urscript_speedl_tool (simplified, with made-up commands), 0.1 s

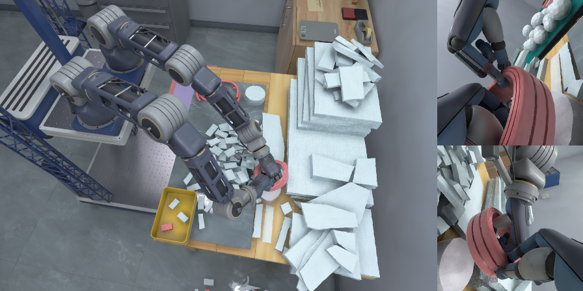R 157 853 300, 56 83 6, 47 -37 80, 0, tips 9 34 106, 14 45 106, 5 38 53, -9 36 47. L 190 893 337, 36 89 -28, -37 41 83, 0, tips 17 -37 68, 15 -40 104, 5 -37 62, -8 -34 55. Camera 972, -2 87 49, 100 2 0

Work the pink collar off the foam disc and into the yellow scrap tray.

right: speedl(in_tool([0.000, 0.000, 0.000, 0.00, 0.00, 0.00]), a=5)
right: rq_move(255)
right: set_thumb([-0.007, -0.048, 0.024])
right: set_index([-0.013, 0.043, 0.023])
right: set_middle([0.000, 0.000, 0.000])
right: set_ring([0.000, 0.000, 0.000])
left: speedl(in_tool([-0.001, -0.015, -0.033, 0.00, 0.00, 0.00]), a=5)
left: rq_move(255)
left: set_thumb([0.000, 0.000, 0.000])
left: set_index([0.000, 0.000, 0.000])
left: set_middle([0.000, 0.000, 0.000])
left: set_ring([0.000, 0.000, 0.000])
